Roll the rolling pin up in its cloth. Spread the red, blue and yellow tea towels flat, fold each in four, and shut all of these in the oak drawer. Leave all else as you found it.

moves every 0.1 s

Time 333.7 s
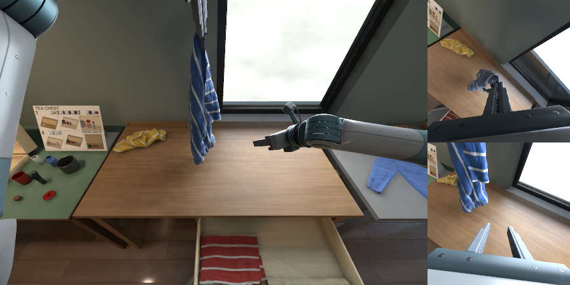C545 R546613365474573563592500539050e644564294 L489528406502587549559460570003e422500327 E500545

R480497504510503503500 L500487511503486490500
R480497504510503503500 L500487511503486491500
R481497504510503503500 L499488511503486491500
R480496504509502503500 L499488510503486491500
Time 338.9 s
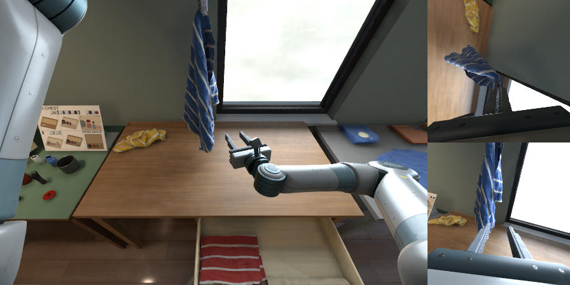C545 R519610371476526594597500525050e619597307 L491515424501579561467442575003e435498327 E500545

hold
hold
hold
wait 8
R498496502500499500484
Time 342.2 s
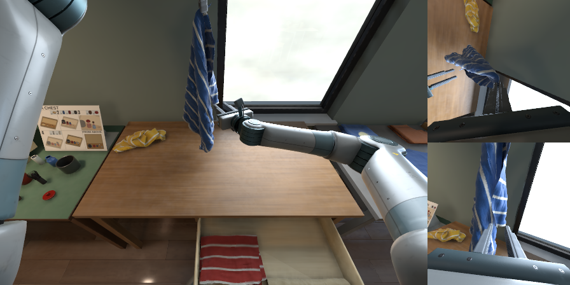C545 R505599408465521591593500536034e610585320 L491515424501579561467442575003e435498327 E500545

R495502509
R493502513
R491503516
R491503517
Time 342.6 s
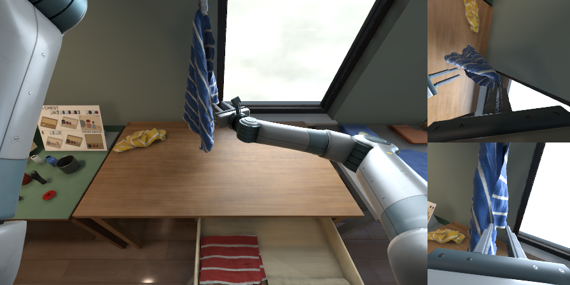C545 R503600413465521591593500536034e607585321 L491515424501579561467442575003e435498327 E500545

R492503517
R492503516
R493502513e489498506
R495501510
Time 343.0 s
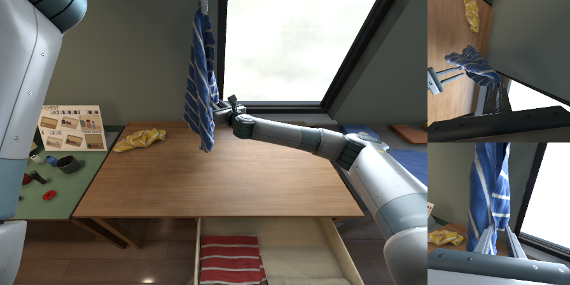C545 R501602419465521591593500536034e603586323 L491515424501579561467442575003e435498327 E500545

hold
hold
R499499499
hold
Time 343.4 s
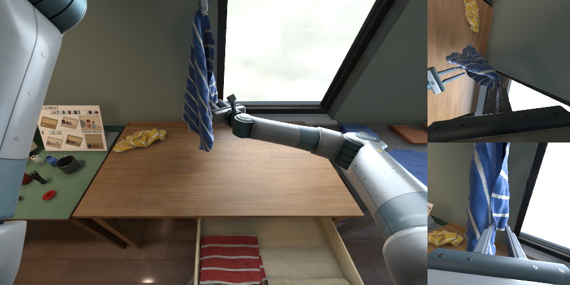C545 R501602420465521591593500536034e602585324 L491516424501579561467442575003e435498327 E500545

hold
hold
hold
hold
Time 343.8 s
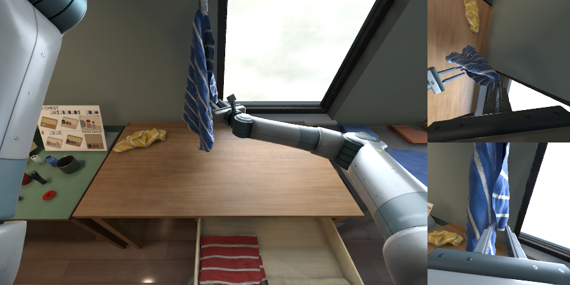C545 R501602420465521591593500536034e602585324 L491516424501579561467442575003e435498327 E500545

hold
hold
hold
hold
hold
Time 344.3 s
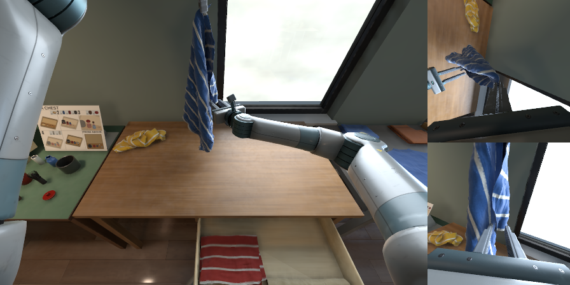C545 R501602420465521591593500536034e602585324 L491516424501579561467442575003e435498327 E500545

hold
hold
hold
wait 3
R499499499500500500479
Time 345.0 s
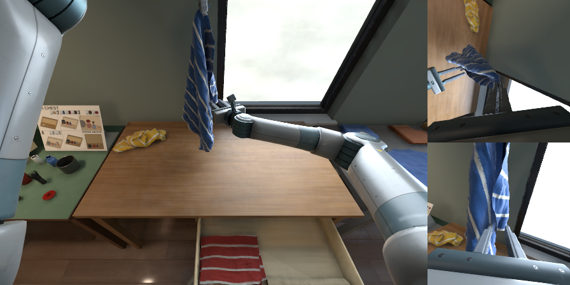C545 R501602420465521591593500536034e602585324 L491516424501579561467442575003e435498327 E500545

hold
hold
hold
R500499499
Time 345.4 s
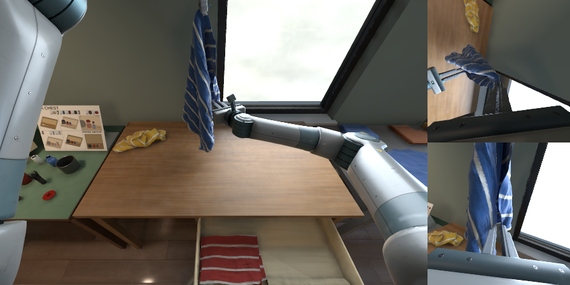C545 R501602420465521591593500536013e602585324 L491516424501579561467442575003e435498327 E500545

R500499500
R500499501
hold
hold
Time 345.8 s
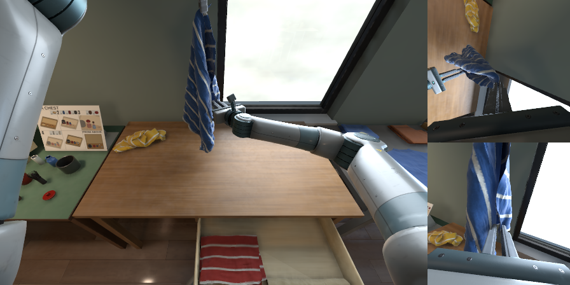C545 R501602421465521591593500536013e602585324 L491516424501579561467442575003e435498327 E500545

R500499500
hold
hold
hold
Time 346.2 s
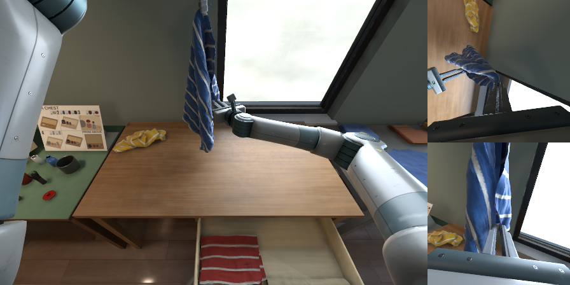C545 R501602421465521591593500536013e602585324 L491516424501579561467442575003e435498327 E500545

hold
hold
hold
hold
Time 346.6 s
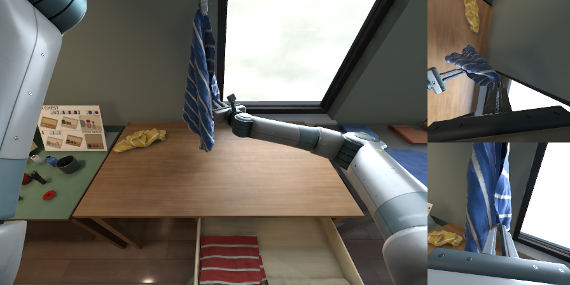C545 R501602421465521591593500536013e602585324 L491516424501579561467442575003e435498327 E500545

hold
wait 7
R499499498500500500487
hold
hold
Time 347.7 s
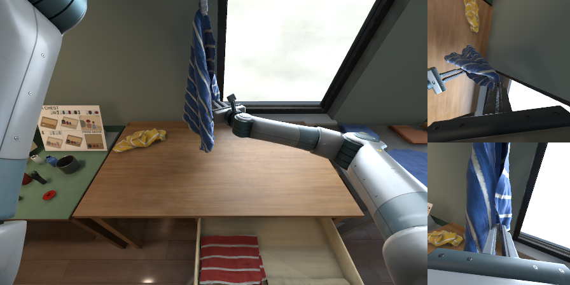C545 R501602421465521591593500536013e602585324 L491516424501579561467442575003e435498327 E500545

hold
hold
hold
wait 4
R503497498500499498500 L498499498500502501500
